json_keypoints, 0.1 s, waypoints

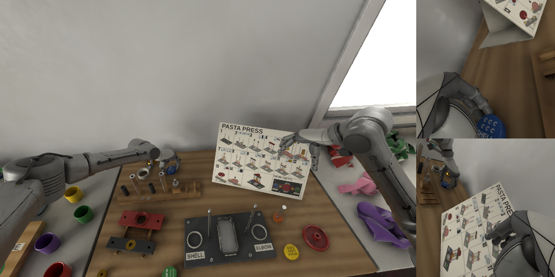R 520 -371 1073, 0 0 -100, 82 58 0, 104, tips 9 -10 133, 25 112 135, 6 113 135, -11 113 131. L 729 120 819, 0 0 -100, -50 87 0, 44, tips 13 -19 134, 25 -79 135, 7 -80 135, -11 -43 71. Base. Head -6 41. Camera 140 -10 1536, 75 -8 -66, -11 -99 0
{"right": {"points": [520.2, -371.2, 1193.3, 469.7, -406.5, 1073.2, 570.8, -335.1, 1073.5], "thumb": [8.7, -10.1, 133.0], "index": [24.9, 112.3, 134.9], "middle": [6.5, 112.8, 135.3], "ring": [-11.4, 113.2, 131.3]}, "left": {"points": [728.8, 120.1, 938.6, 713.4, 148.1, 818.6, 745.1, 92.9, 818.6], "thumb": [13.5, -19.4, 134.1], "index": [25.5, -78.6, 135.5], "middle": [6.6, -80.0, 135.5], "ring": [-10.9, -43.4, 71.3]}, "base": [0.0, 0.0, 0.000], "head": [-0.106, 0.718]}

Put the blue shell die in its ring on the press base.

{"right": {"points": [519.2, -371.6, 1193.8, 469.4, -406.6, 1073.3, 570.6, -335.5, 1074.3], "thumb": [8.8, -9.9, 133.1], "index": [24.9, 112.2, 134.9], "middle": [6.5, 112.7, 135.4], "ring": [-11.4, 113.0, 131.4]}, "left": {"points": [728.7, 120.2, 951.0, 717.4, 140.6, 831.1, 740.4, 100.6, 831.0], "thumb": [15.5, -40.6, 129.5], "index": [24.5, -69.5, 133.4], "middle": [6.6, -70.1, 132.4], "ring": [-10.9, -43.4, 68.8]}, "base": [-0.3, 0.0, 0.000]}
